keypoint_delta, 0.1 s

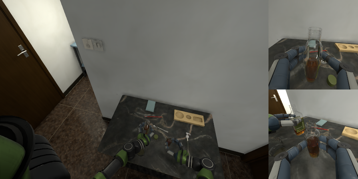R 244 836 297, -38 36 85, 91 -2 42, 30, tips 0 -24 144, 12 24 146, -12 23 146. L 94 831 414, 26 24 94, 96 2 -27, 36, tips 0 27 144, 12 -27 147, -12 -27 147. Base. Camera 982, 0 72 69, 100 0 0

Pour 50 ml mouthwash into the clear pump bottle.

R500500499514498506488499494t500533484i500473489m500474489 L500499499487500504515500495t500467485i500528489m500528489 B500442501
